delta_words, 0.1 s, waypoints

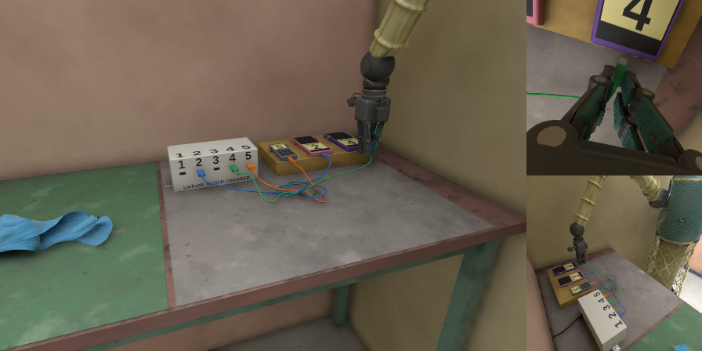R 299 328 895, 2 100 1, 95 -2 31, 11. Camera 394, -1 42 91, 100 1 0

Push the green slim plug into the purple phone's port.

R left 3 away 2 close 10
